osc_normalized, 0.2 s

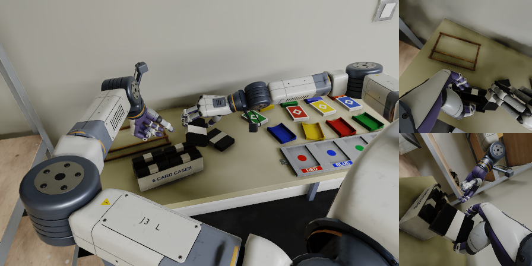R 631 -64 134, 59 23 -77, 30 82 48, 68, tips 15 4 124, 24 87 125, 6 88 125, -10 43 56, -22 42 51. L 638 55 166, -35 -61 -71, -81 -17 55, 46, tips 15 -16 125, 24 -77 126, 6 -77 125, -10 -40 66, -22 -39 59. Base. Camera 69 378 671, 60 -49 -63, -65 -76 -3

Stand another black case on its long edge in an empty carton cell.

[-0.007, 0.068, 0.045, 0.089, -0.111, -0.121, -0.12, 0.000, 0.000, 0.000, 0.000, 0.000, 0.000, 0.000, 0.000, 0.000, 0.000, 0.000, 0.000, 0.000, 0.000, 0.000, 0.006, -0.093, 0.016, -0.088, 0.102, 0.122, 0.05, 0.000, 0.000, 0.000, 0.000, 0.000, 0.000, 0.000, 0.000, 0.000, 0.000, 0.000, 0.000, 0.000, 0.000, 0.000, 0.000, 0.000, 0.000]
